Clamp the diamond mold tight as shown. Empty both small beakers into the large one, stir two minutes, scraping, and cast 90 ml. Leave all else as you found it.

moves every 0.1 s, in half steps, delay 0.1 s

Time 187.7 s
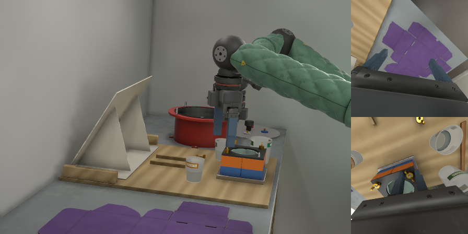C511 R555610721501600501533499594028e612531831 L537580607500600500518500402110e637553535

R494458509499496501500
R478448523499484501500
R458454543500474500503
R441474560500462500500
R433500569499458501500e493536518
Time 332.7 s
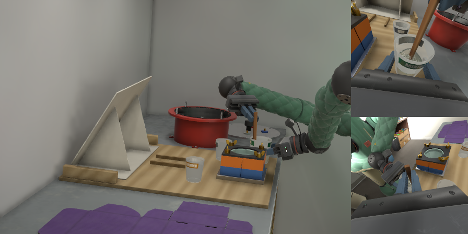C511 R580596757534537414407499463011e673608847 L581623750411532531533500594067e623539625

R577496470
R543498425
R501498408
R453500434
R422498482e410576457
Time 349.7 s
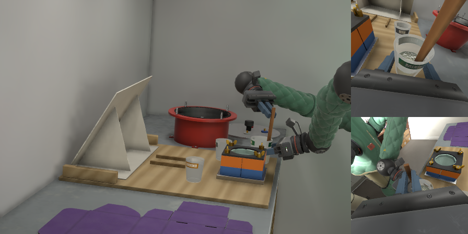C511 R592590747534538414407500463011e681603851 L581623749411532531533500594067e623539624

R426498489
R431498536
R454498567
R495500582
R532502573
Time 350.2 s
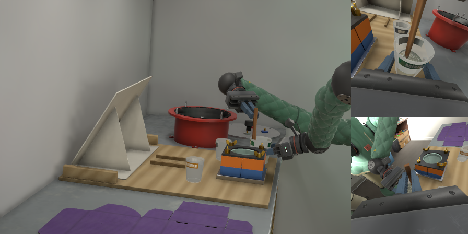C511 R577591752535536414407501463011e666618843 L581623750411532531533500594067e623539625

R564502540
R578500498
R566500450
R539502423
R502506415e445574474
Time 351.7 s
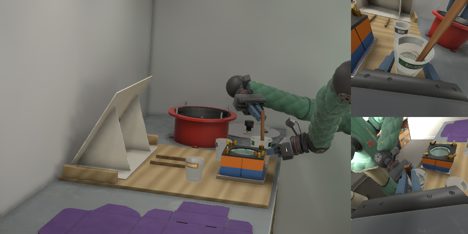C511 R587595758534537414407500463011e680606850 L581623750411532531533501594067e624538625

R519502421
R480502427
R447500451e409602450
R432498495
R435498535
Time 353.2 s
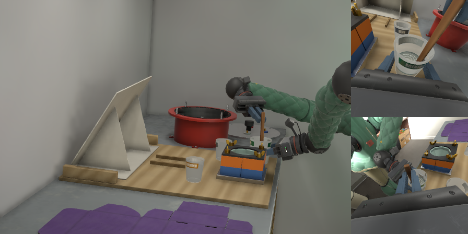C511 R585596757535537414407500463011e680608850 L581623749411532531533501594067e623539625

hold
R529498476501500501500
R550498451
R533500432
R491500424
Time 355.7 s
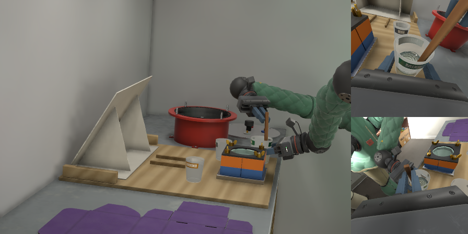C511 R590596755534538414407499463011e683603852 L581623749411532531533501594067e623538625

R474500430e420600458
R443500458
R426498504
R438496549
R478496579
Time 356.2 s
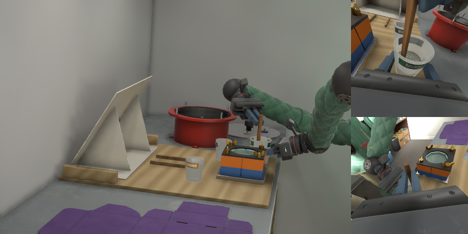C511 R579597747535537414407500463011e669619844 L581623750411532531533500594068e623539625

R525496578
R563494542
R576494499
R563496453
R535498422e489522494
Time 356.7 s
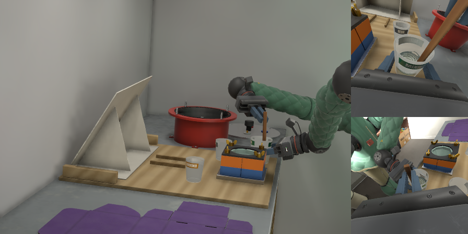C511 R589596757534538414407499463011e682605851 L581623750411532531533501594067e623538625

R491500421e435592467
R450498442e403612447
R431496488e413586448
R431496536e440548464
R465496572e491506494
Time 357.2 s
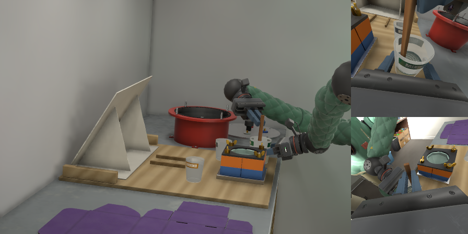C511 R581597746535537414407500463011e669619844 L581623750411532531533500594067e623539625

R511496583e538468524
R553494557
R578496512
R570496463
R545496423
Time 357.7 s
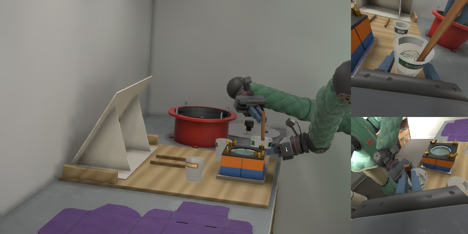C511 R588597757534537414407499463011e681606850 L581623750411532531533501594067e624538625

R501498417
R454500438
R429498481
R431496533
R462494570
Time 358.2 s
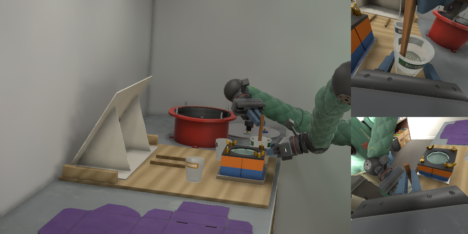C511 R581597745535537414407500463011e669620844 L581623750411532531533500594067e623539625

R511496583e540466525
R553496560e577434545
R578494515e582412544
R573496463
R542498423
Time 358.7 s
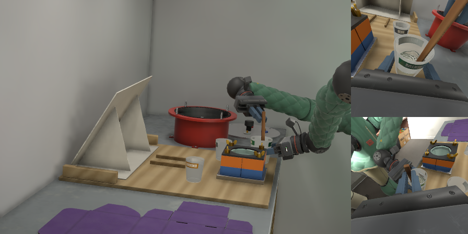C511 R588596757534538414407499463011e681607851 L581623750411532531533501594067e624538625

R498498417
R450500440
R423498481
R432496535
R467494571
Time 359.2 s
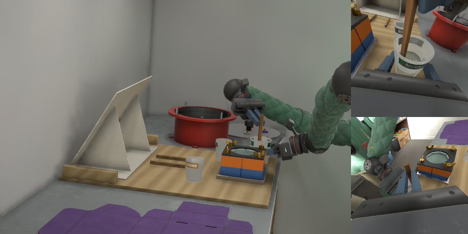C511 R580597746535537414407500463011e669620844 L581623750411532531533500594068e623539625

R518496582e547460529
R559496557e578426546
R581494503e581412543
R573496454
R532498416
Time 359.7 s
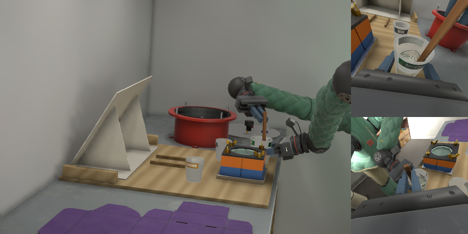C511 R589596757534538414407499463011e682606851 L581623750411532531533501594067e624538625

R485498415
R439500448
R421498498
R440496550
R479494575e509492506
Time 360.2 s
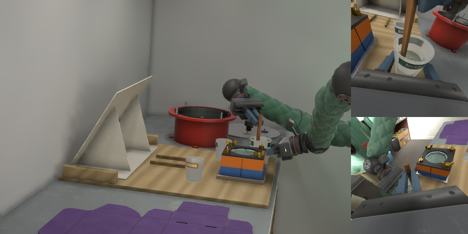C511 R579597747535537414407500463011e668621843 L581623750411532531533500594068e623539625

R530494572e554452533
R564494546e581424546
R578496495
R565498448
R526498422
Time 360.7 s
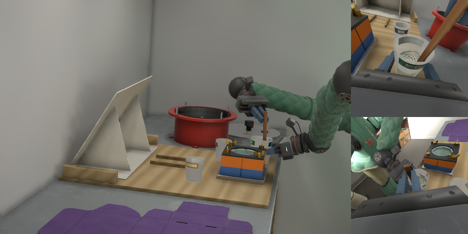C511 R589596756534538414407499463011e682605851 L581623750411532531533501594068e624538625

R488498418
R449500450
R424496495
R435494546
R470494574
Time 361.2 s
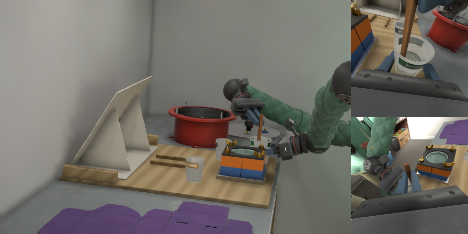C511 R580597746535537414407500463011e669621843 L581623750411532531533500594067e623539625

R522494566e547464529
R558496538e571438542
R552496509
hold
hold
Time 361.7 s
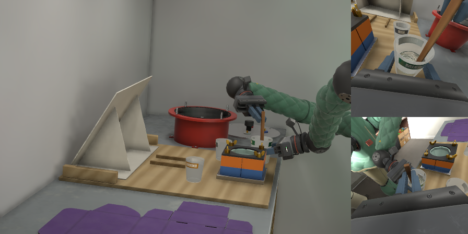C511 R586596757534538414407499463011e679610849 L581623749411532531533500594067e623538625

hold
hold
hold
R514496494
R538496481499500501500
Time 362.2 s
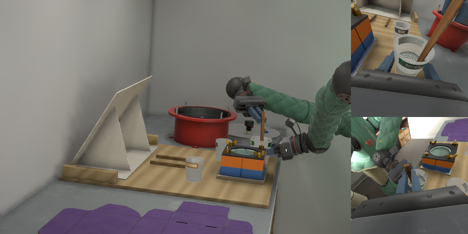C511 R585597757534537414407500463011e679610849 L581623750411532531533500594067e623539625

R551498460
R533498432
R498498419
R456500442
R432498484
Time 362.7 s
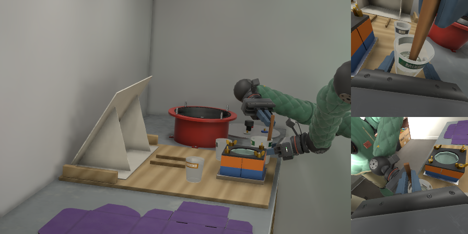C511 R590597743534538414407499463011e679611849 L581623749411532531533501594067e623539625

R432496535
R454496567
R489496579
R525498569
R557496536
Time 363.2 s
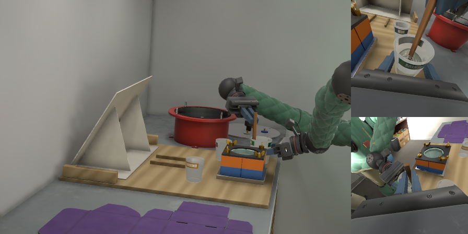C511 R579597756534536413407499463011e670620844 L581623750411532531533500594067e623539625

R569496498
R560498458
R539498432
R505498424
R475500437
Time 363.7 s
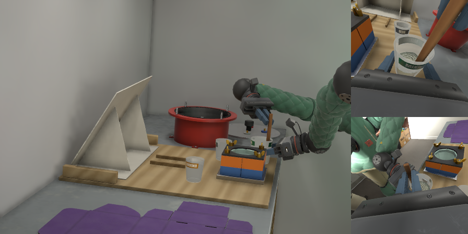C511 R591597749534538414407498463011e683606851 L581623749411532531533501594067e623539624

R452498475
R446496515
R457496544
R481496557
R510496552
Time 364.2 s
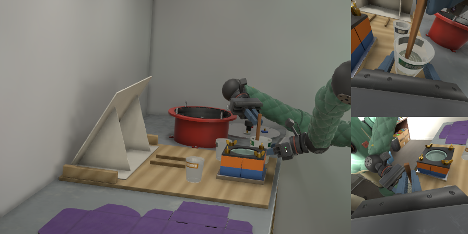C511 R580597750534537413407499463011e670621844 L581623750411532531533500594067e623539625

R533496535
R544496509
R542498483
R529498462
R512498453
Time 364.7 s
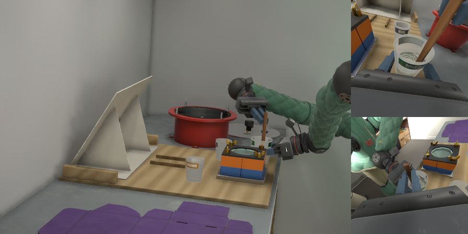C511 R588597754534537414407499463011e680612849 L581623749411532531533501594067e623538625

R491498460
R479498476
R472496500
R476496519
R488498527
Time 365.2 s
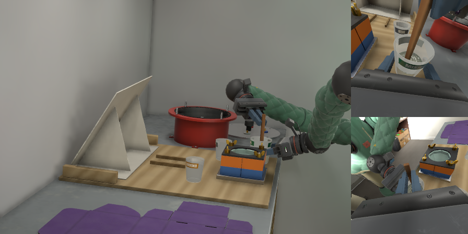C511 R584597749534537414407499463011e673619846 L581623750411532531533500594067e623539625

R502498527
R514496520
R520496508
R520498494
R515498487
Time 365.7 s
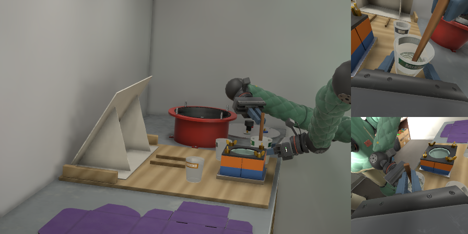C511 R585597753534537414407499463011e676616847 L581623750411532531533501594067e623539625

R507498484
R500498486
R496498493
R496496499
R494496500
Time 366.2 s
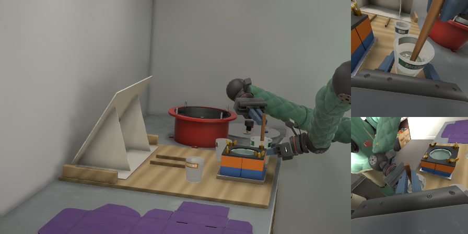C511 R585597751534537414407499463011e675617847 L581623750411532531533500594067e623539625

R494496503
R497498506
R503498508
R511498508
R517496505
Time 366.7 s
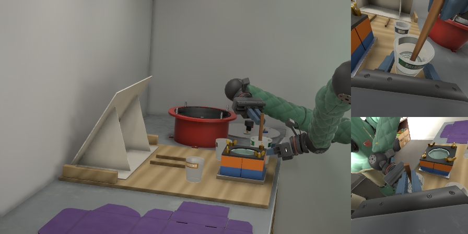C511 R584597753534537413407499463011e675618846 L581623750411532531533500594067e623539625

R521496496
R518498481
R508498472
R498498470
R486498480
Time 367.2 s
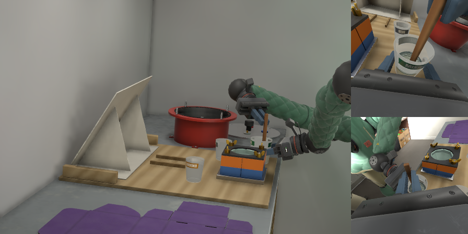C511 R587597749534537414407499463011e677616848 L581623749411532531533501594067e623539625

R476496496
R473496516
R480498531
R499498538
R519496535
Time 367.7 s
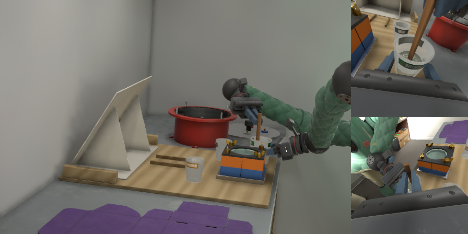C511 R581597753534537413407499463011e671621844 L581623750411532531533500594067e623539625

R537496517
R545496494
R541498467
R525498449
R502498441
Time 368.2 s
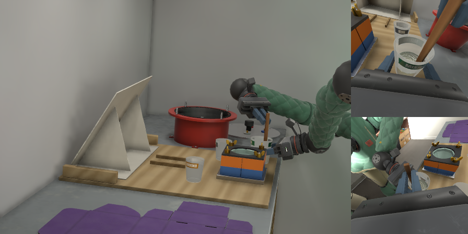C511 R589597752534537414407499463011e680612850 L581623749411532531533501594067e623539625

R477498449
R455498481
R448498519
R457498550
R484498565
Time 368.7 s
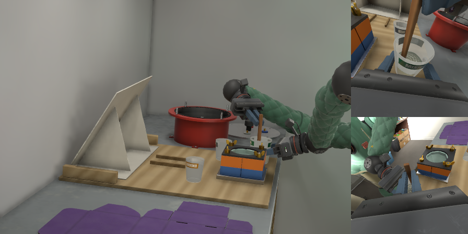C511 R580597748534536414407499463011e669623843 L581623750411533531533500594067e623539625

R518496565
R547496546
R567496509
R568498471
R546498433
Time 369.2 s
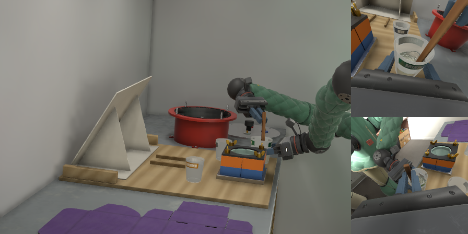C511 R588597757534537413407498463011e681612850 L581623750411532531533501594067e624538625

R516498415
R477500424
R444498457
R429496506
R435496546
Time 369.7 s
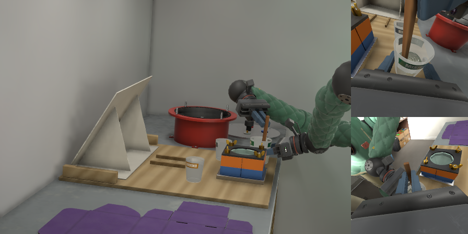C511 R585597743535537414407499463011e672622844 L581623750411532531533500594068e623539625

R467496574
R505496572
R541496546
R557496514
R541496498
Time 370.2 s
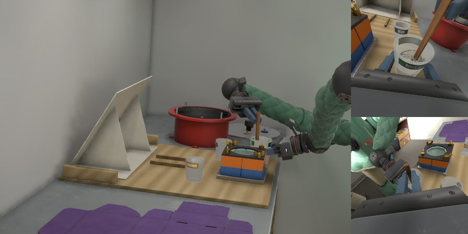C511 R583597757534537413407499463011e674620846 L581623750411532531533501594067e623538625

hold
hold
hold
hold
hold
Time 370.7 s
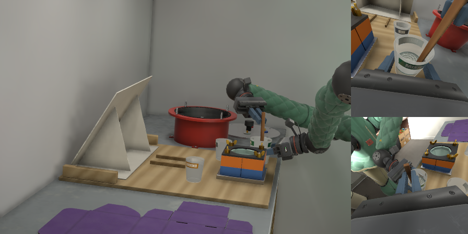C511 R586597757534537414407499463011e679615848 L581623750411532531533500594067e623539625

R527494484
R546496467501500499500
R535496442
R505496426
R464498440
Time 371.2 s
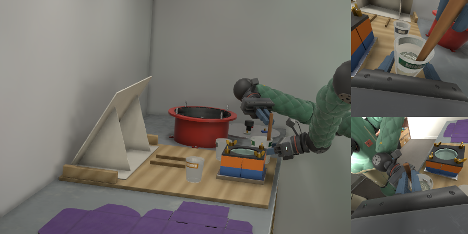C511 R591597749534538414407499463011e682611850 L581623749411532531533501594068e623539625

R435496472
R431494516
R445492553
R482492575
R516492575e538468527
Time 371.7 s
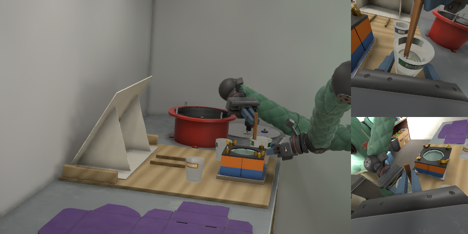C511 R577596751535537414407500463011e666626841 L581623750411532531533500594068e623539625

R546492550e563452539
R561494518e564442538
R563494484
R556492451
R536492432
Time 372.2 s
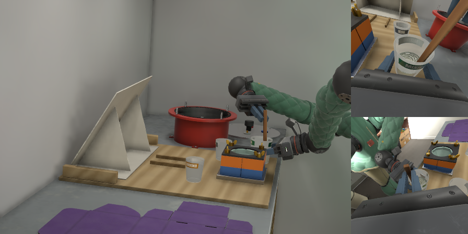C511 R589596757534537414407499463011e681611850 L581623749411532531533501594067e623538625

R508494426
R481494431
R453492462
R432490498
R435490540
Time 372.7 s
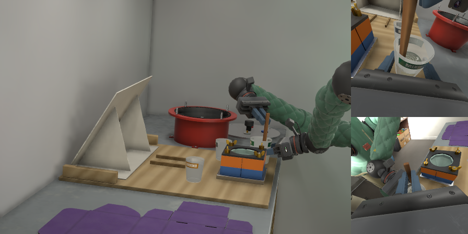C511 R585595743535537414407500463011e671622844 L581623750411532531533500594067e623539625

R457490570
R497490581
R535492570e558456538
R561490538
R572490501
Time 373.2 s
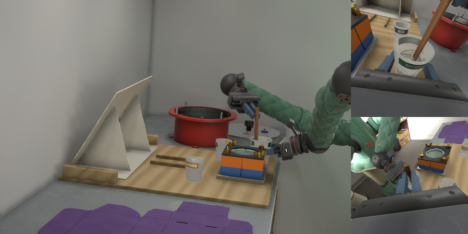C511 R581593760534537413407500463011e671620845 L581623750411532531533501594067e624539625

R565492460
R543492427
R513494418
R478494431
R453494451
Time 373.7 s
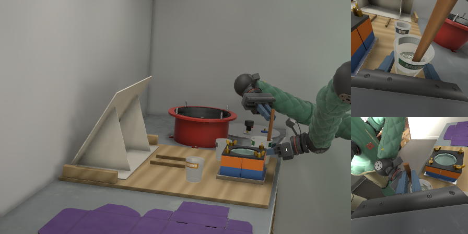C511 R591592746534538414407499463011e678613849 L581623749411532531533500594067e623539624

R435492492
R434490533
R455490568
R489492579e520484514
R532494570e557460536
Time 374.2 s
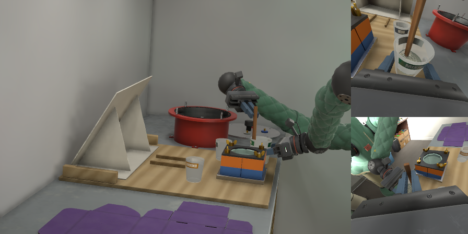C511 R577591752535537414407500463011e664624840 L581623750411532531533500594067e623539625

R561494546e580440547
R576494502
R572494461
R545496426
R509496411
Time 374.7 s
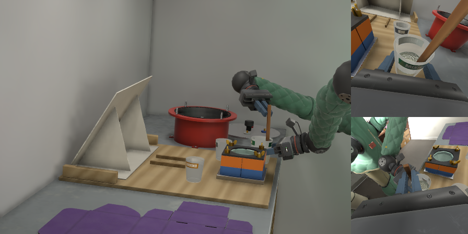C511 R591590754534538414407499463011e682607851 L581623749411532531533500594067e623539625

R467498425
R435496458
R427494509
R437494550
R474496578
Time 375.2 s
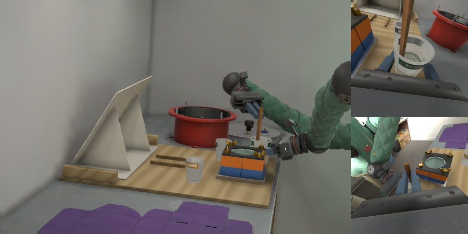C511 R579590746535537414407500463011e664624840 L581623750411532531533500594067e623539625

R509498582e537472525
R542498558
R564498529
R569498489
R565498454
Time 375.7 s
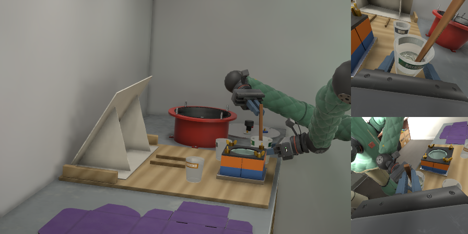C511 R585591760534537414407499463011e675614847 L581623750411532531533501594067e624538625

R542500429
R509502419
R477502427
R444500460
R428498502
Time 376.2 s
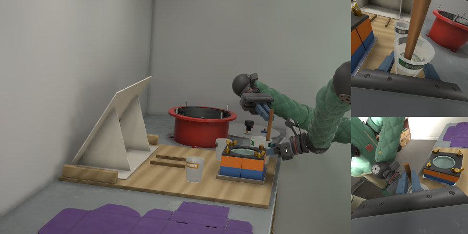C511 R588592743535537414407500463011e673617846 L581623749411532531533500594067e623539625

R434498544
R461500571
R504500582e536474524
R537502570
R560500533
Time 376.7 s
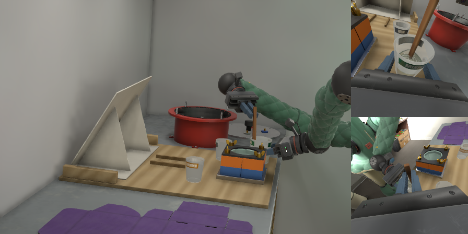C511 R579592757534537414407500463011e667622842 L581623750411532531533500594067e623539625

R568500497
R560502461
R545502432
R515504419
R481502425
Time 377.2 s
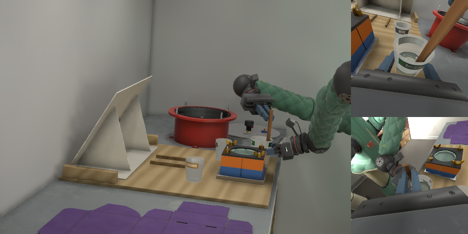C511 R592594750534538414407499463011e682607851 L581623749411532531533500594067e623539624

R450502454
R432500495
R435500537
R461500568e489502494
R498500576
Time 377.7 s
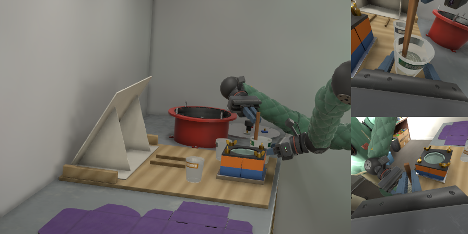C511 R578595748535537414407500463011e665624841 L581623750411532531533500594067e623539625

R535502570
R563502536
R575500495
R562500454
R536500426
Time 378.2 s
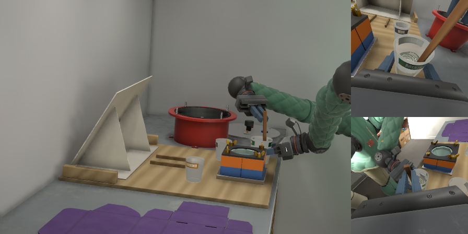C511 R589596757534537414407499463011e681609850 L581623750411532531533501594067e624539625

R499502421
R463502435
R438500472
R431498516
R450498554e470516482
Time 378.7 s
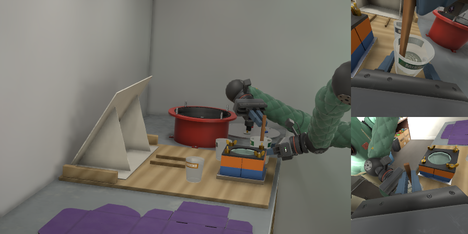C511 R582597744535537414407500463011e670622843 L581623750411532531533500594067e623539625

R479498575e510488507
R519498566
R551498536
R555498509
R533496498
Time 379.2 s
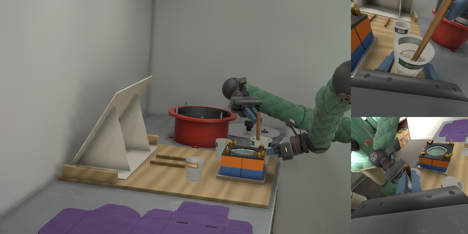C511 R583597757534537414407499463011e675617847 L581623750411532531533501594067e623538625

hold
hold
hold
hold
hold
